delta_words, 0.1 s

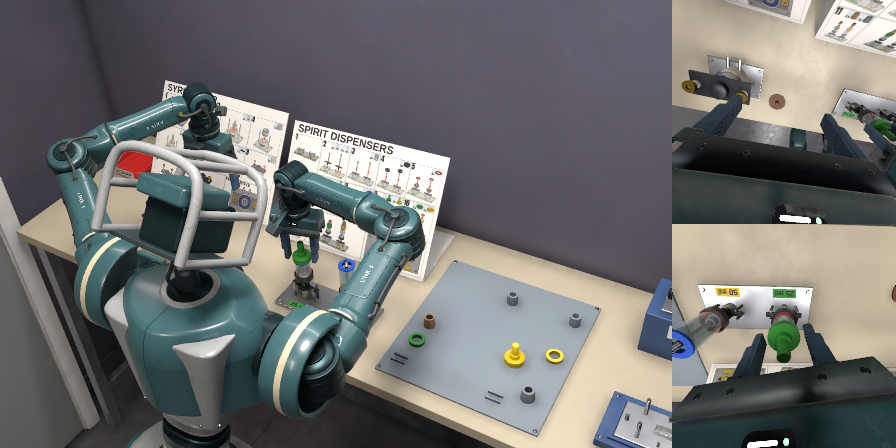R -162 1155 1346, -1 100 -1, -95 0 30, 53. L -361 1054 1522, 0 100 0, 85 0 -53, 110. Base. Camera 2175, -5 62 78, 100 7 0

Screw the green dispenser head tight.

R right 0 close 16 L right 0
